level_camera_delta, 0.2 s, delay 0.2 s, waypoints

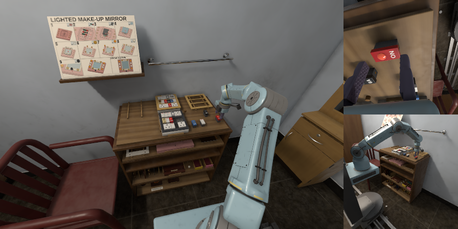R 326 583 676, 0 100 0, 19 0 -98, 53. Base. Head -11 40. Camera 1437, 0 64 77, 100 0 0

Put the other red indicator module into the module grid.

R500516501500500500500 B500500500 E499500
